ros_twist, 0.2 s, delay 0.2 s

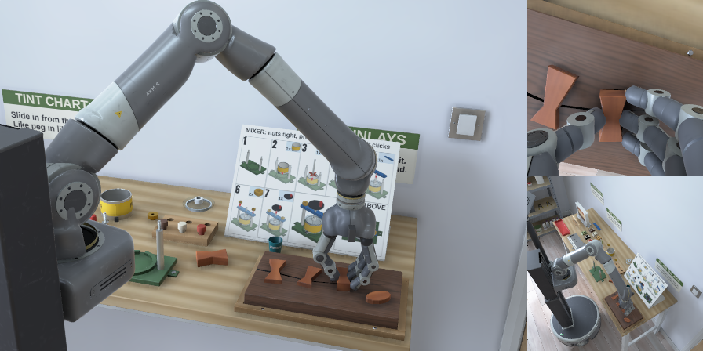R 493 -395 70, 5 0 -100, 44 -90 2, 13, tips 0 -23 175, 30 20 177, 0 14 178, -30 20 178. Base. Camera -690 -768 833, 82 40 -40, 45 -89 3

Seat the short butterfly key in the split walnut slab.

twist: {linear: {x: 0.002, y: 0.002, z: -0.020}, angular: {x: 0.00, y: 0.00, z: 0.00}}
gripper: {position: 0.000}
thumb: {thumb_x: 0.000, thumb_y: 0.000, thumb_z: 0.000}
index: {index_x: 0.000, index_y: 0.000, index_z: 0.000}
middle: {middle_x: 0.000, middle_y: 0.000, middle_z: 0.000}
ring: {ring_x: 0.000, ring_y: 0.000, ring_z: 0.000}
cmd_vel: {linear: {x: 0.000, y: 0.000}, angular: {z: 0.00}}
